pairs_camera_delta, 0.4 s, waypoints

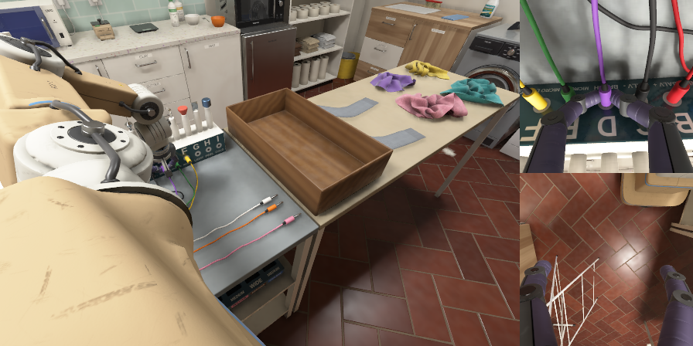R 497 371 102, 0 72 69, -57 -57 59, 126, tips 0 -74 146, 0 74 147. L -318 -15 800, -25 39 89, -84 38 -40, 7, tips 0 11 145, 0 -13 146. Base. Head 55 44. Camera 590, 0 -72 -69

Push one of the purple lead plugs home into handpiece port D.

R: position x=-1 y=-1 z=+1 rotation rx=-0.1 ry=+0.0 rz=+0.0 thumb thumb_x=+0 thumb_y=+0 thumb_z=+0 | L: position x=+1 y=+1 z=-1 rotation rx=+0.5 ry=-0.3 rz=+0.0 grip=-7 thumb thumb_x=+0 thumb_y=-22 thumb_z=-11 index index_x=+0 index_y=+33 index_z=-19 | base forward=+0 left=+0 turn_left=+0.0 | head pan=-0.1 tilt=+0.0
